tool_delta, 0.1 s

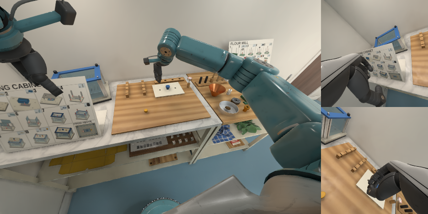R -10 306 507, 0 100 0, -24 0 97, 9, tips 15 33 124, 24 55 125, 6 58 125. L -269 162 216, 0 100 0, 84 0 -54, 30, tips 16 -16 107, 16 -78 107, 6 -44 74. Base. Head -22 46. Camera 506, 0 72 70, 100 0 0

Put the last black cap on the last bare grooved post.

R501511479500500504491t501510497i499495498m500495498 Lt500500500i500500500m500500499 B500500500
